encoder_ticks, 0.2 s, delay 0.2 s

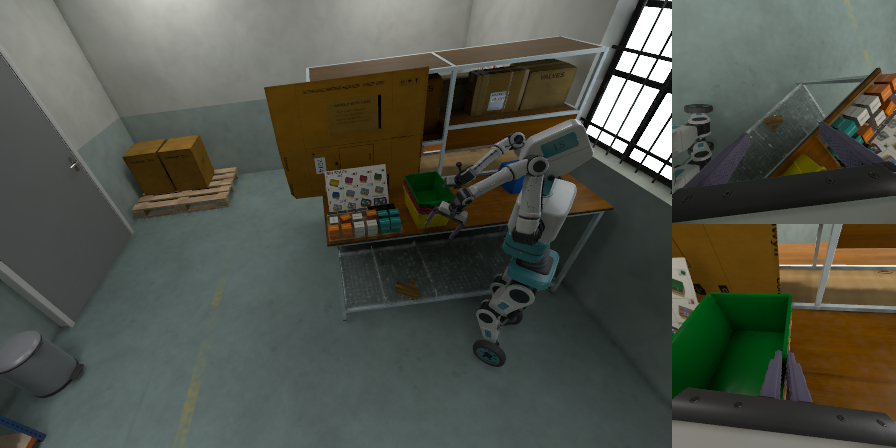R joints 134 0 -127 93 94 -78 130, 558 -94 1108, 58 -43 -70, -70 -70 -15, 9. L joints 169 -21 144 121 45 52 46, 407 340 1138, 34 0 -94, 92 23 33, 128. Torso joints 386. Base. Camera 15 1507 2202, 53 -55 -64, -77 -63 -9
3573,2044,603,3106,3113,1158,3528,9,3968,1810,3681,3429,2555,2638,2575,128,386,0,0,2048

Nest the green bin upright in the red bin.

3571,2045,602,3113,3106,1162,3541,0,3969,1810,3681,3430,2555,2637,2574,128,386,0,0,2048
